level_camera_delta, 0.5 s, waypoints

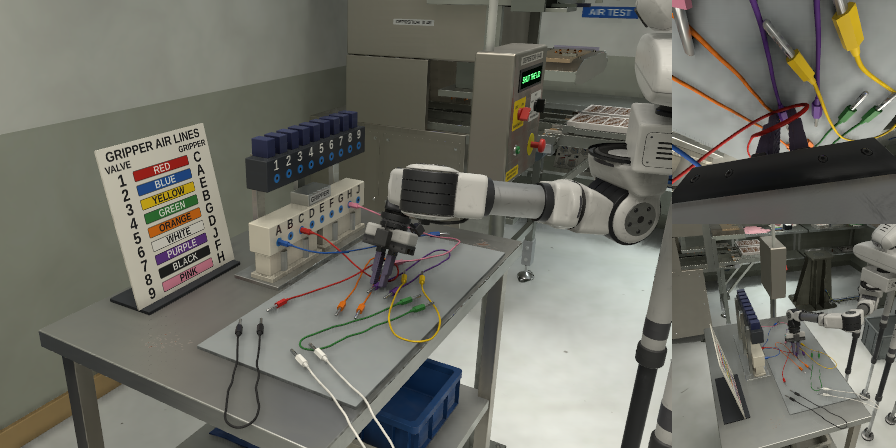R 96 626 1293, -26 91 -33, 81 2 -59, 12. Base. Camera 652, 0 35 93, 100 0 0

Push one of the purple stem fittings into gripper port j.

R513466431499501500488 B500500500
